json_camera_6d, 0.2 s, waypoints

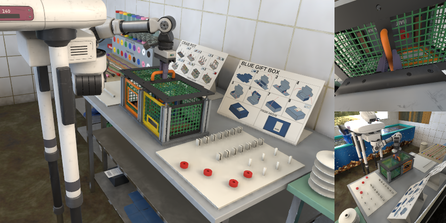R -17 -162 1303, -7 91 42, -52 -39 76, 13. Base. Camera 1405, 6 -91 -41
{"arm": {"position": [-0.017, -0.162, 1.303], "rotation": [-0.852, 0.163, -0.498, -0.519, -0.389, 0.761], "gripper": 0.013}, "base": [0.000, 0.000, 0.000]}

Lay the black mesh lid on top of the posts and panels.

{"arm": {"position": [-0.017, -0.156, 1.306], "rotation": [-0.852, 0.163, -0.498, -0.519, -0.388, 0.761], "gripper": 0.000}, "base": [0.000, 0.000, 0.000]}
